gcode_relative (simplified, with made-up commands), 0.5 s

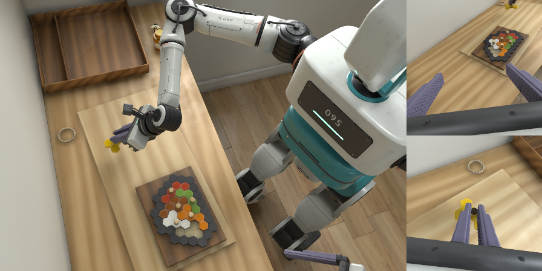R 533 -407 93, 38 -52 -76, -81 -59 0, 13. L 449 208 239, 45 -66 -60, -84 -54 -4, 128. Base. Camera 714 142 1083, -36 -35 -87, -79 60 8

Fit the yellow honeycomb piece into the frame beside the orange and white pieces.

T1 G91 G1 X-1.9 Y49.1 Z6.5 A-0.2 B-0.1 C20.6 S0.0
